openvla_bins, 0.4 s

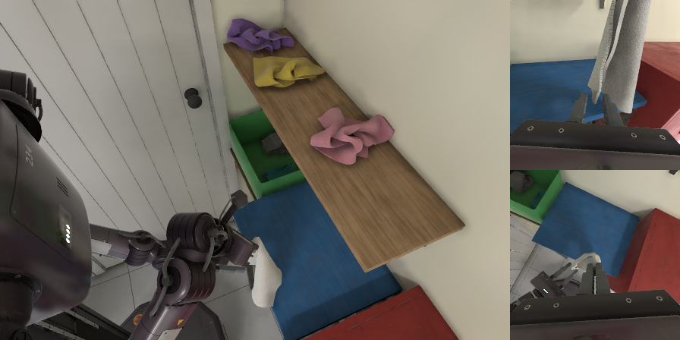R -10 169 722, 46 31 83, 74 38 -55, 3. L -39 264 924, 97 15 19, 0 79 -61, 26. Base. Camera 1800, -5 -61 -79

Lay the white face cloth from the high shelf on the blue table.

128 128 128 128 128 128 1 141 130 131 129 125 128 60 128 128 128
